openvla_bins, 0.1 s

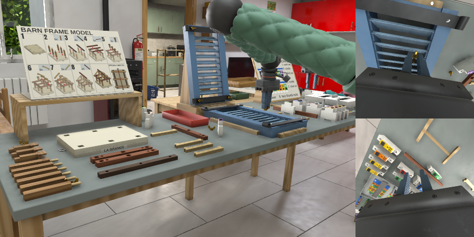R 731 -176 1662, -3 97 23, -100 -2 -4, 27. L 401 -57 1381, -3 97 23, -83 10 -54, 14. Base. Camera 364, 3 -97 -23

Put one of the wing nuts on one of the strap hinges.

128 128 128 128 128 128 62 146 128 131 128 128 128 0 128 128 128
